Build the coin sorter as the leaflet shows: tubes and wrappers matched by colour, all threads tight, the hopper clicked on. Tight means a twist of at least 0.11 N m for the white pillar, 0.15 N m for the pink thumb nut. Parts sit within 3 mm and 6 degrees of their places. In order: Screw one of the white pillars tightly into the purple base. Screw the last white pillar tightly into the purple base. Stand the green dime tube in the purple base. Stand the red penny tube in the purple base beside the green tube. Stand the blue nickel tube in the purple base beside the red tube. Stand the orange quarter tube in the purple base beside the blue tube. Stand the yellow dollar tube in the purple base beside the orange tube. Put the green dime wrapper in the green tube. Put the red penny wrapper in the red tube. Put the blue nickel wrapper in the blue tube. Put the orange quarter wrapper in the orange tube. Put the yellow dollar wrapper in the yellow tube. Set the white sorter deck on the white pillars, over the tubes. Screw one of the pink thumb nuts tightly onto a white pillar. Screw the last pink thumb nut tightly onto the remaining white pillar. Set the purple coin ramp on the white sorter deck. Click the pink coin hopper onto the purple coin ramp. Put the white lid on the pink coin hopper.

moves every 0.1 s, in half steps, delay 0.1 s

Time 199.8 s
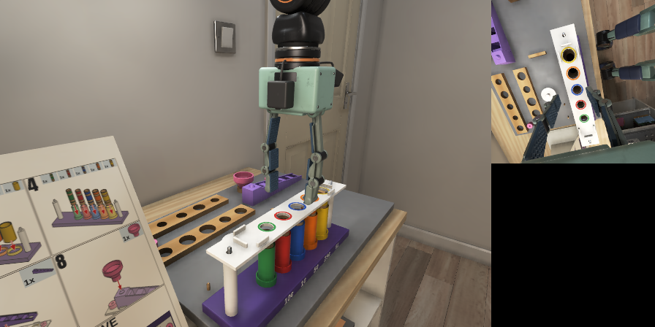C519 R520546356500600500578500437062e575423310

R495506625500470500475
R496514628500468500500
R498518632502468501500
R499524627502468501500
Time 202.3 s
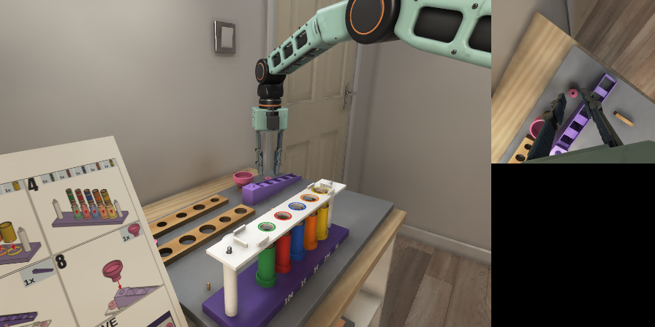C519 R518574447500600500599500515037e557480372

R499518502500500500483
hold
hold
R500500500
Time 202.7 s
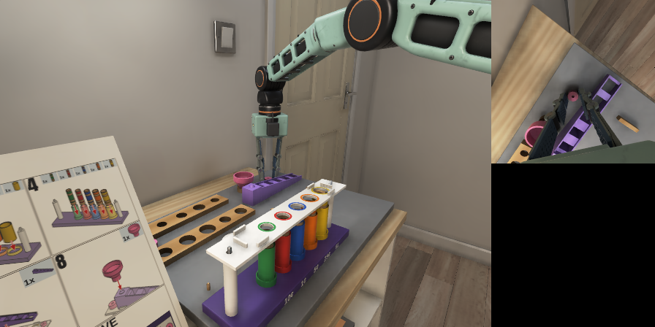C519 R518578447500600499599500515024e556482373

hold
R500500500500500500494
hold
hold
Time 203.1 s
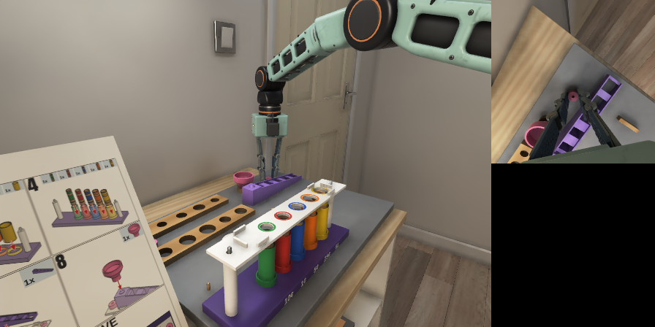C519 R518578448500600500599500515023e556482372

R500484500
R500464496
R508444475500498500500e497440473
R516434449500496500500
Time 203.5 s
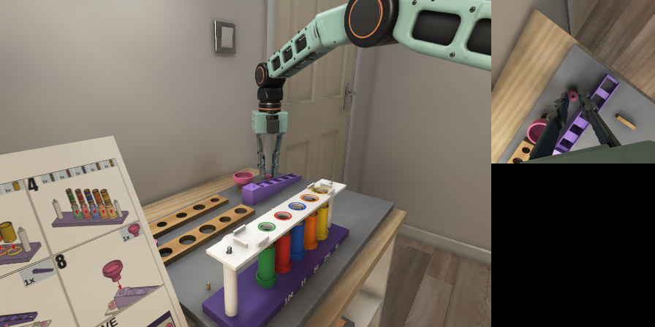C519 R518574447500600500599500515023e557480372

R526430425501494498500
R535436407499492497500
R537444394497492498500e544390431
R539450388497490498500
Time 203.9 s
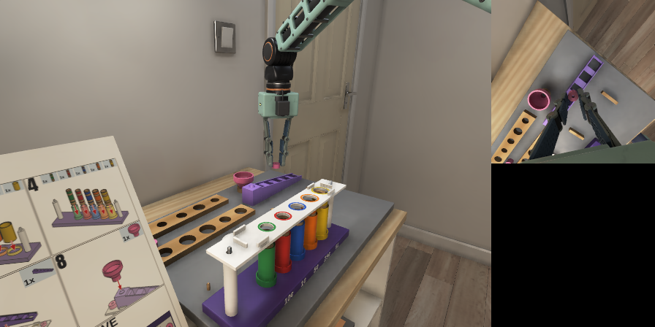C519 R524560432500600501598500519023e559456359

R540454389498490499500
R538458385498490499500
R541462385497490498500
R542466386497490498500
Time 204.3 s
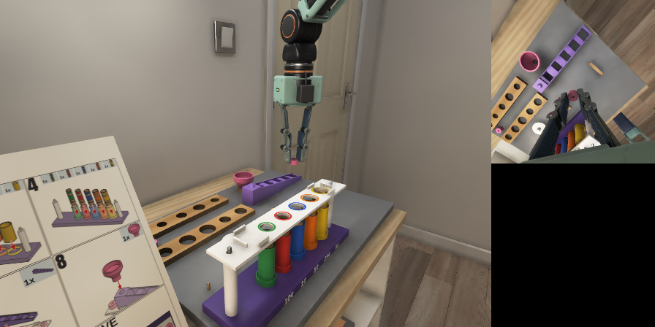C519 R532550408500600501597500526023e570436341

R541472387497490498500
R537482394497492498500
R529496415497492498500
R520508442498494499500
